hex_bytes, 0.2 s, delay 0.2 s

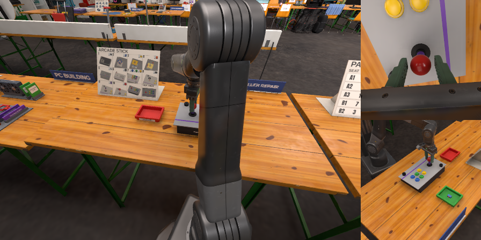R 64 456 611, 0 100 0, -30 0 -95, 47. Base. Camera 569, 0 67 74, 100 0 0

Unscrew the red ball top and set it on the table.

8037FE804800800800C68800800800
